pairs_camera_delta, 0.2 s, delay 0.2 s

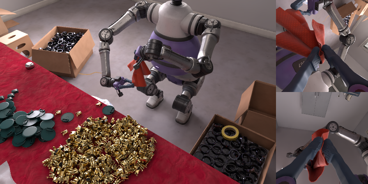R -31 -46 1322, 84 9 -54, 47 -63 62, 2. L 0 -181 1145, -34 4 94, -88 -38 -30, 2. Camera 1590, -2 -73 -69

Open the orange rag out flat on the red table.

R: position x=-13 y=-12 z=-11 rotation rx=+9.3 ry=+4.6 rz=+3.1 grip=-2 | L: position x=+5 y=+10 z=+2 grip=+16
